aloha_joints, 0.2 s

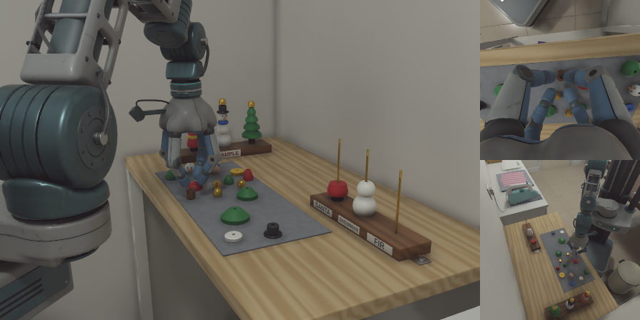R joints 80 -91 29 97 1 54 11, 493 -87 54, 0 -1 -100, 100 -1 0, 26, tips 0 -23 157, 22 0 158, 0 22 157, -22 0 158. Torso joints 509. Camera -289 -586 370, 85 43 -30, 44 -90 -2
[1.392, -1.585, 0.500, 1.693, 0.010, 0.951, 0.192, 0.16, 0.000, -0.023, 0.157, 0.022, 0.000, 0.158, 0.000, 0.022, 0.157, -0.022, 0.000, 0.158, 0.509]

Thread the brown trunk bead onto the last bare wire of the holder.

[1.391, -1.591, 0.507, 1.703, 0.004, 0.933, 0.202, 0.16, 0.000, -0.022, 0.157, 0.022, 0.000, 0.158, 0.000, 0.022, 0.158, -0.023, 0.000, 0.158, 0.509]
